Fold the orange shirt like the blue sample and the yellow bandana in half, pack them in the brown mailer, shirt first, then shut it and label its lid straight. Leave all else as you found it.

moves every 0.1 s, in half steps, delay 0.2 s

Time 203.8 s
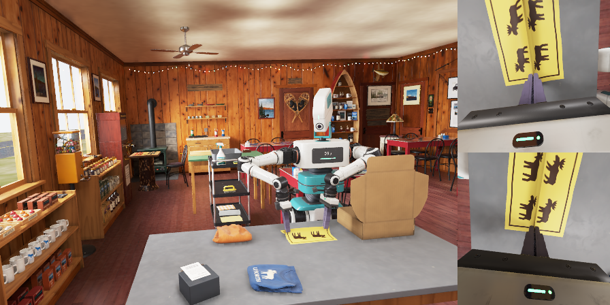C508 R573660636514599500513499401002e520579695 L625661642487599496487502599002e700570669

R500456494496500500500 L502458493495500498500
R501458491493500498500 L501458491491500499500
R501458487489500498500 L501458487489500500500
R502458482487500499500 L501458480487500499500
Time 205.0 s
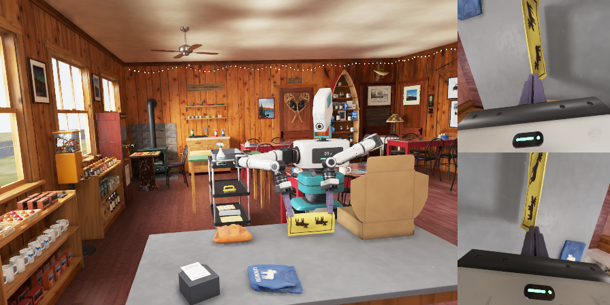C508 R575637621518592466512463408002e516575703 L627637627491592462489537592002e701550672

R505498473482500498500 L504496471482500498500
R504498481487500499500 L503498480489500498500
R502498489 L500500489493500498500
L501500497
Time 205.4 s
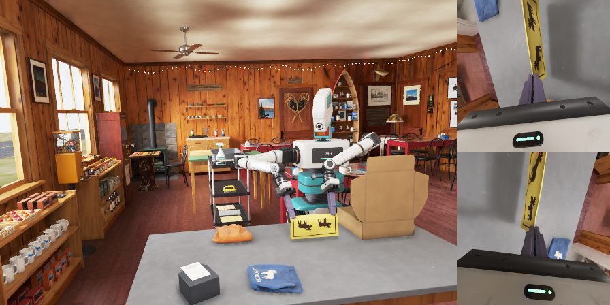C508 R576636613520585452511449415002e516575704 L627636619493585448489551585002e699549673

R500500500
L500500500
hold
hold
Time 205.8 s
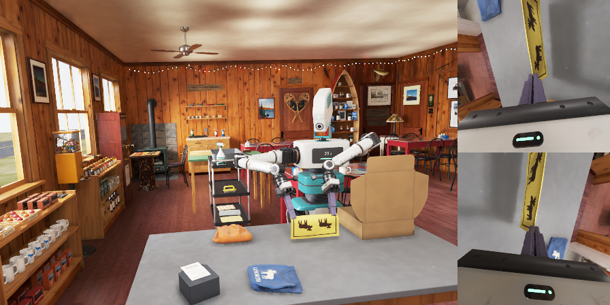C508 R576636612521584450511448416002e515576705 L628636619493584446490553584002e698548673

hold
hold
hold
hold
hold
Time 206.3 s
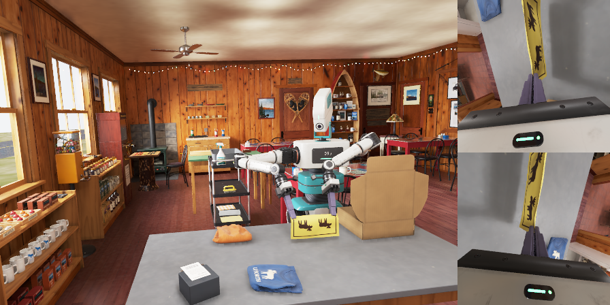C508 R576636612521584450511448416002e515576705 L628636619493584447490553584002e698548673

R500506500 L501506504
R499512503 L502512506
R498520507 L501518508
R499524513 L499524513
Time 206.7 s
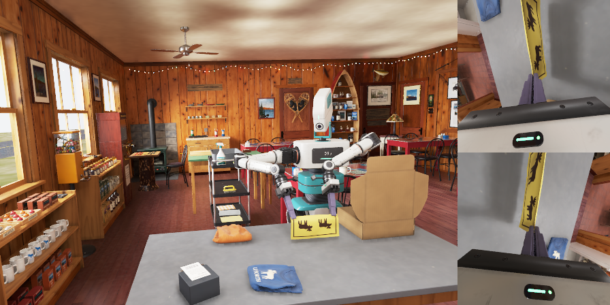C508 R576637612521584450511448416002e515576705 L628637619493584447490553584002e698549673

R498526518497502499500 L496528519e490504502
R498528522 L498530522
R497530525500500500500 L498528524
R498528524 L497528527501500502500
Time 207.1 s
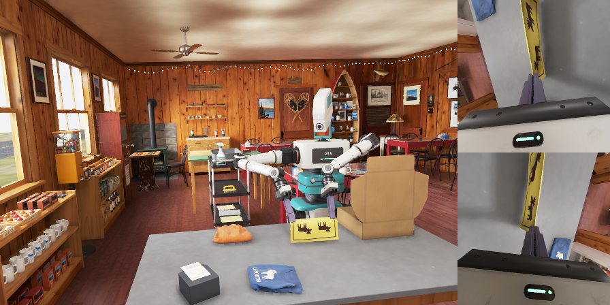C508 R576642616520584449510447416002e515576707 L627642622493584446490553584002e697550673

R497528527503500501500 L497528527e502520493
R498526529 L497528527503500501500e505532490
R494528528504500500500 L495526527e502528493
R495526527 L495526527502500499500
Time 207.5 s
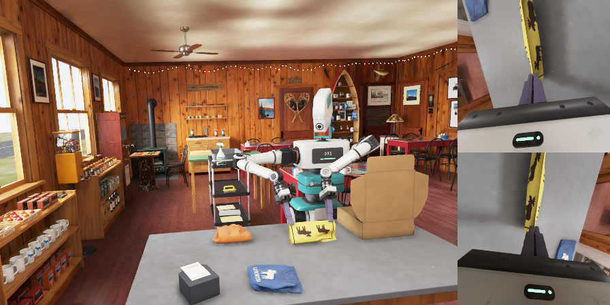C508 R575648621520584450511447416002e514577710 L627648628492584447489552585002e696553672

R497526527 L495526527502500499500
R495528527502500499500 L495528527e498526494
R496528529 L498528529503500501500e505538492
R496528529503500501500 L497526527e502528495
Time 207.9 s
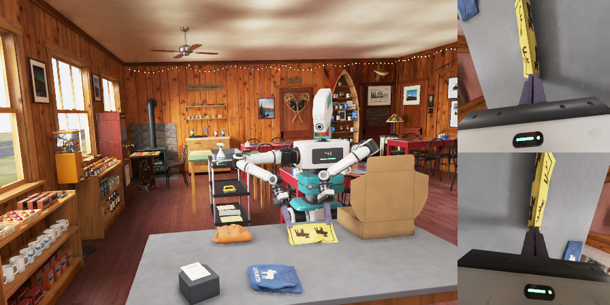C508 R574654627520585452511449415002e513577714 L626654634492585448489551585002e696557671

R497526527 L497526527502500499500e495522498
R497526527504500500500 L498528529502500499500e499532496
R496526529 L496526529503500501500e507538495
R496524529 L495524527503500501500e501532497
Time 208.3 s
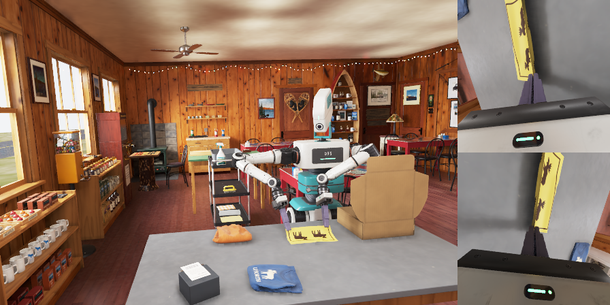C508 R573660634520586453511450414002e512576717 L625660640492586449489550586002e695564670

R495520527502500499500 L495520527502500499500
R497516525504500500500 L497516525502500499500
R497512520 L497512520
R499508513 L499508515503500501500
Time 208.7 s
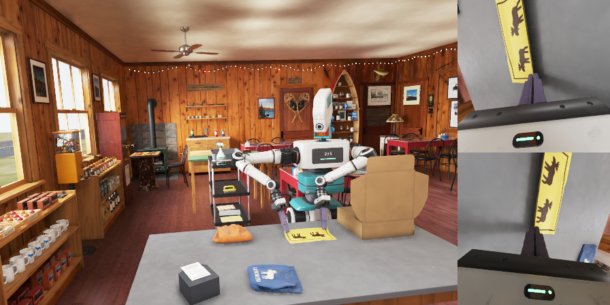C508 R572665640520587455511452413002e512575719 L624665647492587451489548587002e695571669

hold
R499500503
hold
hold
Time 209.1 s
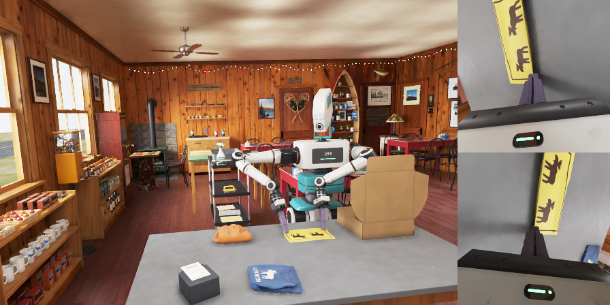C508 R572667642520587456511453412002e512575721 L624667649491587452489547588002e695572669

R498500511507500502500 L499500513506500500500
R497500525513500501500 L495498527513500501500
R497498531516500503500 L495498532518500502500
R497498531518500502500 L495500532518500502500
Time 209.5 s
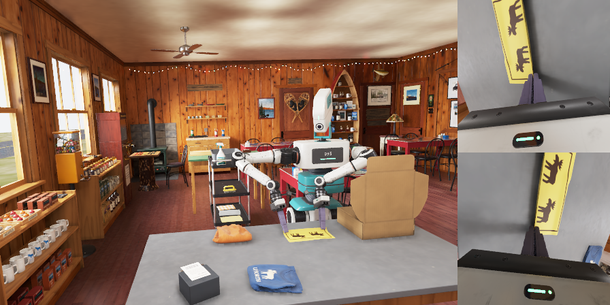C508 R572667644519589459511456411002e511575721 L624667651491589455489544589002e695572669

R497500531518500502500 L496500529517500500500
R496500529516500503500 L495498527515500501500
R496500519 L496498519509500501500
R498500507
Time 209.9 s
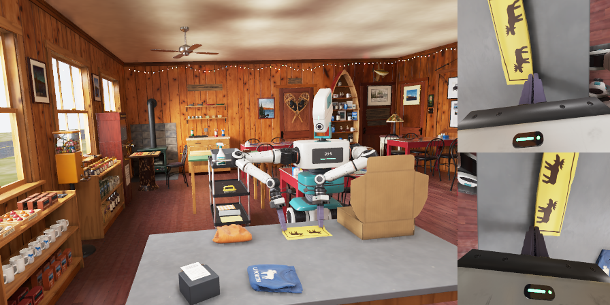C508 R571666651518594471512468406002e511574722 L623666658491594467488532594002e697572669

hold
hold
R500490496 L500490496
R501476491 L501478491
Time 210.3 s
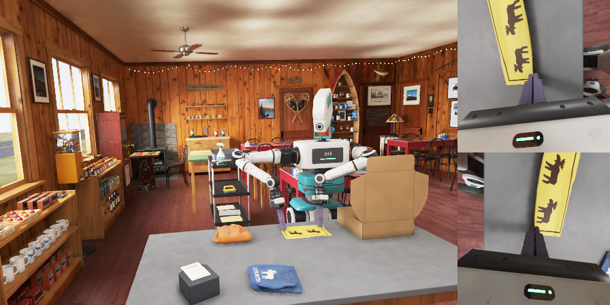C508 R571666653517595473512470405002e511574722 L622666660490595469488529595002e697573669

R501464487 L504464488
R503456484 L503454484
R503450484 L502450482
R503450484498498501500 L504450481498500501500
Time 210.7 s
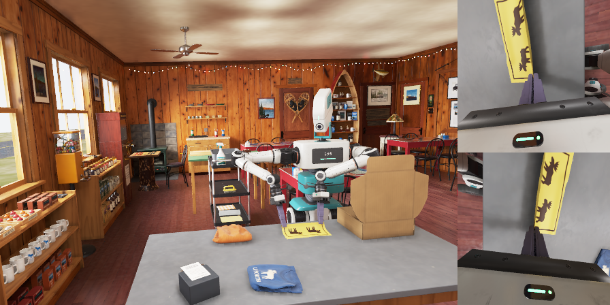C508 R571660651517595473512470405002e511574722 L623660657490595469488530595002e699570669

R502450482496498500500 L504450481496500500500
R504450481495500498500 L502450482493500498500
R502450482493500498500 L502450482491500499500
R504450481491500499500 L502450482491500499500
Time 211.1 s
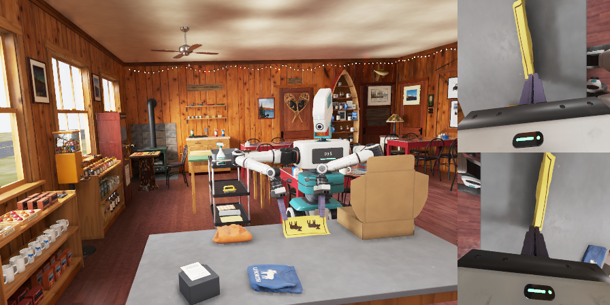C508 R572649647518594471513468406002e511573723 L623649653490594467488532594002e701564669

R504450481491500499500 L504450481493500498500
R504452481493500498500 L502452482493498498500
R501460485494500500500 L503460486493498498500
R500472489496500500500 L501472491496500500500e500476506
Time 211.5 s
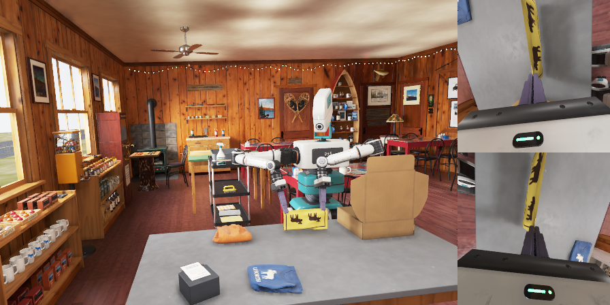C508 R572638643519592465512462408002e511572724 L624638650491592462488537592002e703557670

R500486496 L500486496
R499496498 L499496498498500501500
hold
hold
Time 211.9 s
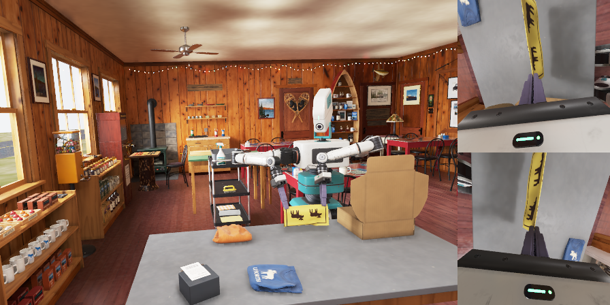C508 R572633641519591463512460409002e511572724 L624632648491591459488540591002e703553671

L500500500
hold
hold
hold
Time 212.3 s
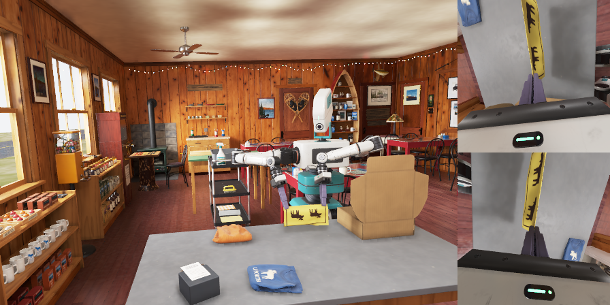C508 R572633641519591463512460409002e511572724 L624633648491591458488540591002e703553671

hold
R500502506 L498502507502500499500
R499504515504500500500 L499504513506500500500
R497504525509500501500 L496506523511500500500
R494506530513500501500 L497506531513500501500
R493510539516500503500 L494508541516500503500
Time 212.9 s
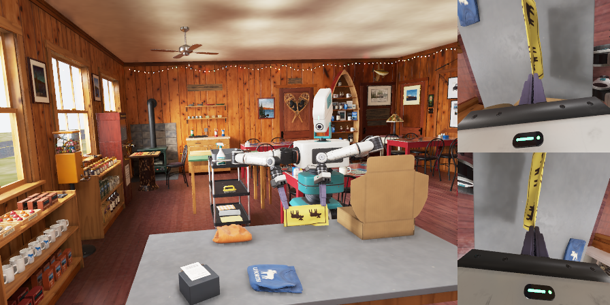C508 R572633643519591464512461409002e511572724 L624633649491591460488539591002e703553671

R495510543516500503500 L496510544518500502500
R496508544518502502500 L494510545518500502500
R495510543519502504500 L493510543519500504500
R497516531519500504500 L497514531519500504500
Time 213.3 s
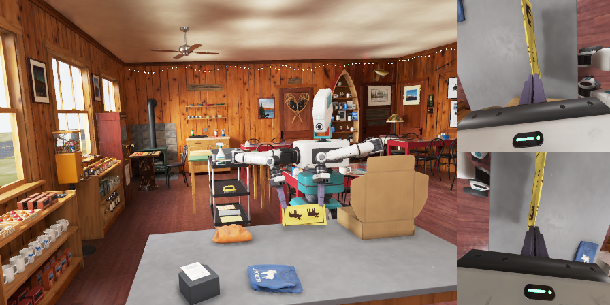C508 R571635651518595474513472405002e511572726 L623635658490595471488528595002e703555671

R500520517518498502500 L501520515518500502500
R500520494513500501500 L501522491513500501500
R501520474507500502500 L502520471507500502500
R504520466504500500500 L504518464504500500500
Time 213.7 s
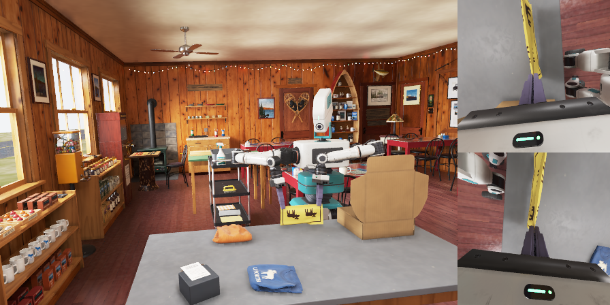C508 R571638658516598487513485402002e511572723 L622638664488598484487514598002e704560670

R505518464504500500500 L505518464504500500500
R505518462504500500500 L505520464
R504520464503500501500 L505520464503500501500
R503524469503500501500 L503522469504500500500
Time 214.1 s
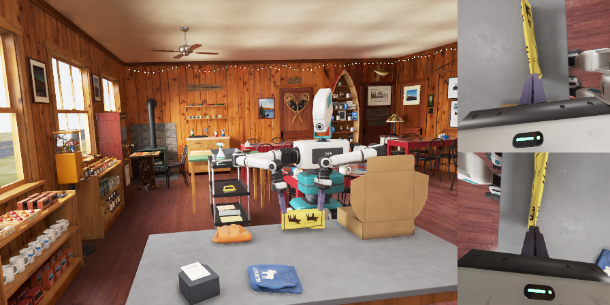C508 R571642651515599492513490401002e513575714 L623642658488599489487509599002e705564669

R504526471503500501500 L504526471
R503530473503500501500 L503532475503500501500
R503534475503500501500 L502534478
R504534477 L502534478503500501500
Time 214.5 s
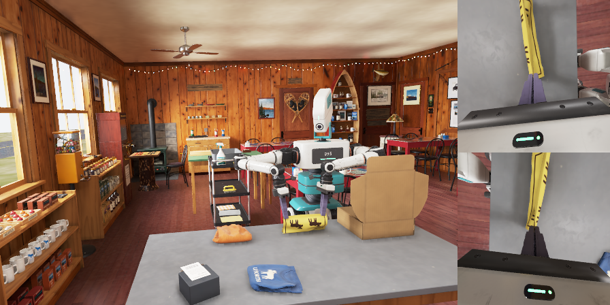C508 R572647644515599495513493401002e515578705 L624647650488599492487506599002e705569669

R504532477502500499500 L504534477
R502534478 L504534477502500499500
R502534478503500501500 L503532475503500501500
R502532476503502501500 L502532478503500501500
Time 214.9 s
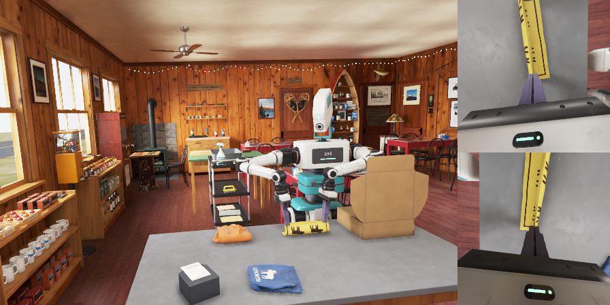C508 R573655638514599497513496401002e518581700 L625655645487599494487504599002e705574668

R503532475503500501500e515508473 L504532477503500501500
R502528478503500501500 L502528478
R502520478 L502522478502500499500
R502516482 L502516482502500499500
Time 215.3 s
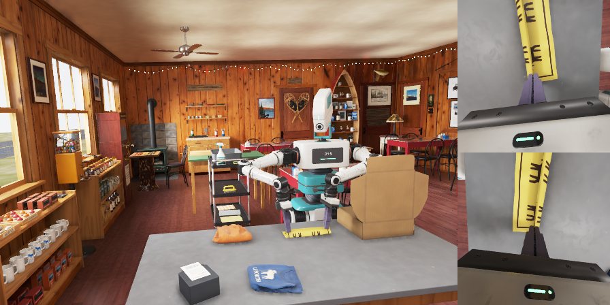C508 R573662633514599500513498401002e521584694 L625662640487599496487502599002e703579669

R501510487500500500500 L502510489
R502504493 L500504496
L501502497
L500500500
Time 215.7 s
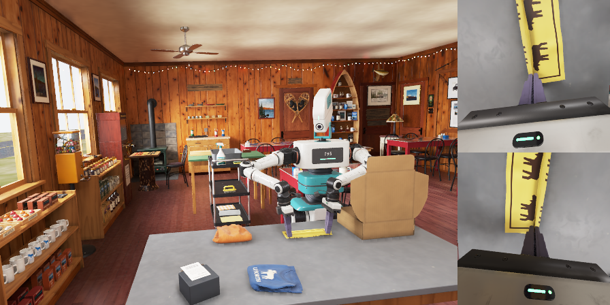C508 R574666629514599501513499401002e523586690 L626666636487599498488501599002e701582669

L500500500502500499500
hold
hold
R501500487491500499500 L499500487489500500500
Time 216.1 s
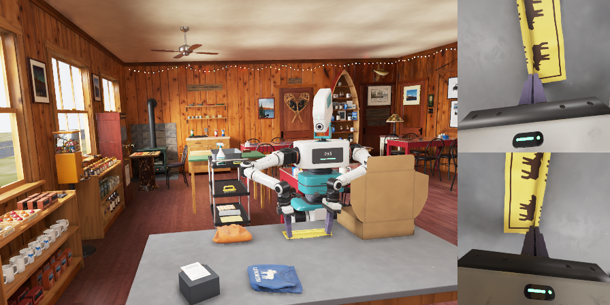C508 R574666629514599501513499401002e524586690 L626666636487599498487500599002e701582669

R502500476481500496500 L500500477478500500500
R502500482486500497500 L502498482485500499500
hold
hold
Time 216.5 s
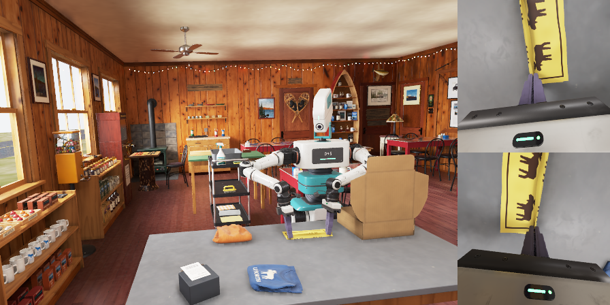C508 R574666626515599493512491401002e523586691 L626666633487599489488509599002e701581669

hold
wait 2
R500500500500500500514 L500500500498500501514
hold
L500500500500500500500
